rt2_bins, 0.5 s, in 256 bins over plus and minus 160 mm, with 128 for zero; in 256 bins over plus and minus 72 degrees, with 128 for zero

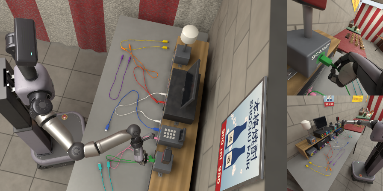R 557 -478 211, 44 -19 -88, -40 -92 0, 0, tips 14 31 91, 16 41 92, 5 37 62, -8 34 55. Base. Camera 357 -803 1816, 15 40 -91, 98 -21 7

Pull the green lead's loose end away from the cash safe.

0 96 147 109 127 129 120 253 128 132 128 128 127 127 128 128 128 128 128 128 128 128 128
